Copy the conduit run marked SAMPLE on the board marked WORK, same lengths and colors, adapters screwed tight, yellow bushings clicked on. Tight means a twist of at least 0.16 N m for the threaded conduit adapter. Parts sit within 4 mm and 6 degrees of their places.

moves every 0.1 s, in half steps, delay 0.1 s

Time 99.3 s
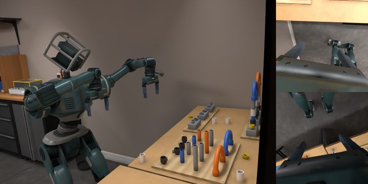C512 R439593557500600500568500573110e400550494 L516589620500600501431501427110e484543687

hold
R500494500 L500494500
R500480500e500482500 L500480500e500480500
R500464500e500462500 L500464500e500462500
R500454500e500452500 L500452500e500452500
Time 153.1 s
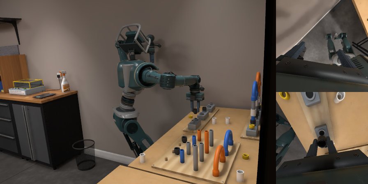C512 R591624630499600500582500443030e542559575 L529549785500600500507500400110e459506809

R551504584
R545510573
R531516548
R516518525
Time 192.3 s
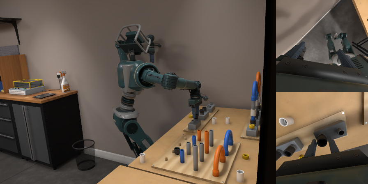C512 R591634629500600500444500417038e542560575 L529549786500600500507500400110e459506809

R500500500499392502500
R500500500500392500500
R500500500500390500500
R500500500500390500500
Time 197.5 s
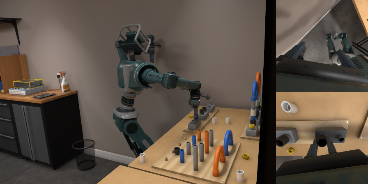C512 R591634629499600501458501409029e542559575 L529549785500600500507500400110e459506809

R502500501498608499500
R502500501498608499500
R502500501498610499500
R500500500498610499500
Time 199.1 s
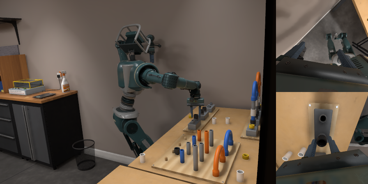C512 R591634630500600500403500524039e542559575 L529549786500600500507500400110e459506809

R501500498500398500500
R501500498499394502500
R500500500499392502500
R499500502500392500500
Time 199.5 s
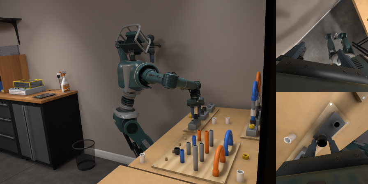C512 R591634629500600500411500454039e542559575 L529549785500600500507500400110e459506809

R500500500500392500500
R500500500500392500500
R500500500500390500500
R500500500500390500500
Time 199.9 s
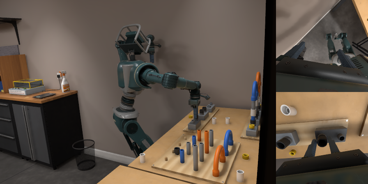C512 R591634630500600500470500405039e542559575 L529549785500600500507500400110e459506809

R500500500499392502500
R500500500499392502500
R500500500500392500500
R500500500500392500500
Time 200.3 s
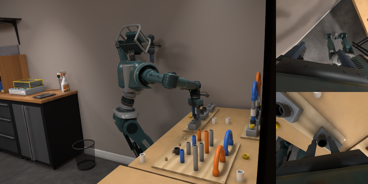C512 R591634630500600500547500412039e543559575 L529549786500600500507500400110e459506809

R500500500499392502500
R500502500499392502500
R500502500501392503500
R500500500502392501500
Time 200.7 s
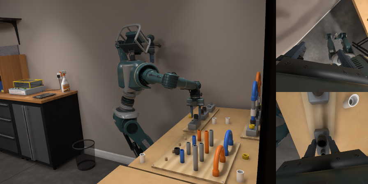C512 R591634630500600500596500471039e543559575 L529549786500600500507500400110e459506809

R500498500500390500500
R500500500500390500500
R500500500500392500500
R500500500499392502500
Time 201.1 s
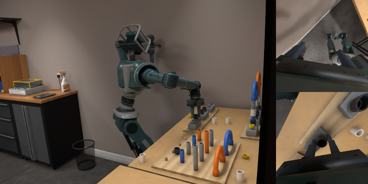C512 R591634630500600501588500547039e543559575 L529549786500600500507500400110e459506809

R500500500499392502500
R500500500500392500500
R500500500500392500500
R500500500500392500500
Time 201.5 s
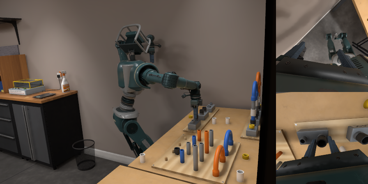C512 R591634629500600500529499596039e543558575 L529549786500600500507500400110e459506809

R500500500499392502500
R501500498499394502500
R500500500500426500500
R500500500500468500500
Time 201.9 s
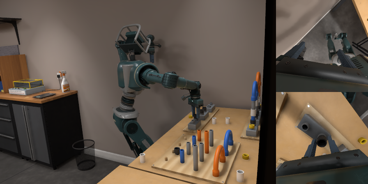C512 R591634629500600500455500589039e543558575 L529549786500600500507500400110e459506809

hold
hold
R500500500500500500461
hold
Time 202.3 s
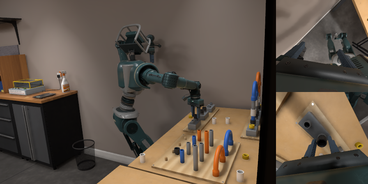C512 R591634629500600500449500586039e543558575 L529549786500600500507500400110e459506809

hold
hold
R500500500500504500500
R500500500500536500500
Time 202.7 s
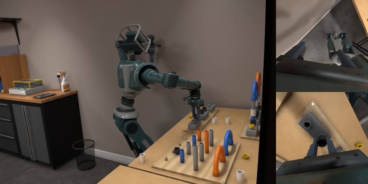C512 R591634629500600500449500586029e543558575 L529549785500600500507500400110e459506809

R500500500500578500500
R499500502500602500500
R499500502501608498500
R499500502501608498500
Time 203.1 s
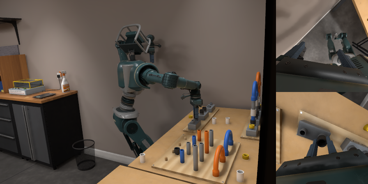C512 R591634629500600500503500600029e543559575 L529549785500600500507500400110e459506809

R499500502501608498500
R499500502501608498500
R499500502501608498500
R499500502501608498500
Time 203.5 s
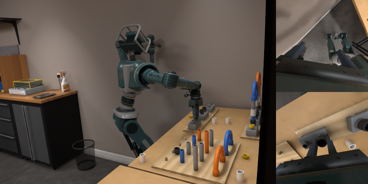C512 R591634629500600501573500569029e543558575 L529549785500600500507500400110e459506809

R499500502499610497500
R499500502498610499500
R499500502501608498500
R501500503501608498500
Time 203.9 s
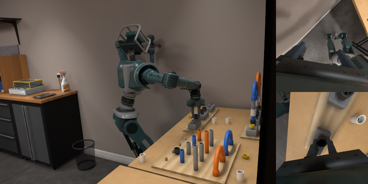C512 R591634629500600500600500496029e543558575 L529549785500600500507500400110e459506809

R501500503500608500500
R501500503501608498500
R501500503499608497500
R501500503498608499500
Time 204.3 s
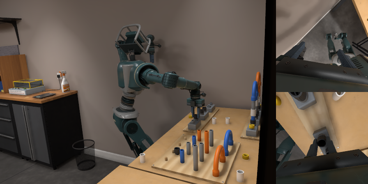C512 R591634629500600501568501427029e543558575 L529549785500600500507500400110e459506809

R502500501499608497500
R502500501499610497500
R502500501498610499500
R502500501498608499500
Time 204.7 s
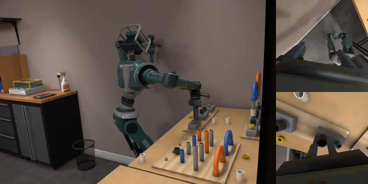C512 R591634629499600501496501400029e543558575 L529549785500600500507500400110e459506809

R502500501499608497500
R502500501498608499500
R502500501498608499500
R500500500498610499500
